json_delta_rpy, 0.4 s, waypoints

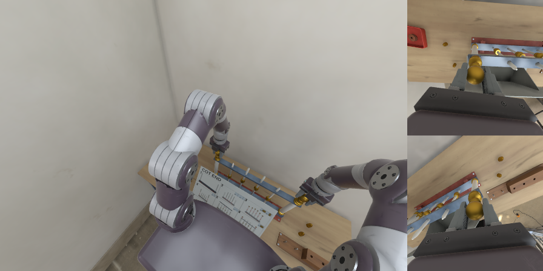R 430 -229 293, -1 0 -100, -32 -95 0, 35. L 433 220 294, 0 -1 -100, -13 -99 1, 35. Base. Camera 10 42 973, 55 36 -76, 55 -84 0

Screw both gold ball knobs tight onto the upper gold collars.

{"right": {"position": {"x": 0.5, "y": -0.6, "z": -13.7}, "rotation": {"roll": 0.0, "pitch": -0.3, "yaw": -1.0}, "grip": 0.27}, "left": {"position": {"x": 0.1, "y": -0.3, "z": -13.5}, "rotation": {"roll": 0.1, "pitch": -0.4, "yaw": -0.7}, "grip": 0.01}, "base": {"forward": -0.1, "left": -0.1, "turn_left": 0.0}}
